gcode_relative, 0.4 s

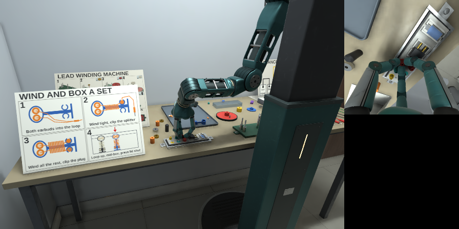R 99 366 32, 0 -1 -100, -100 -6 0, 10, tips 0 -13 152, 13 8 152, -10 6 152. Base. Camera -636 615 468, 88 -24 -40, -26 -97 1

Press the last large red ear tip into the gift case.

G91 G1 X-0.1 Y-0.1 Z0.5 A0.0 B0.0 C0.0 S14.1
M100 (thumb) 0.0 -2.7 -0.4
M100 (index) 1.5 1.9 -0.6
M100 (middle) -1.9 2.1 -0.4
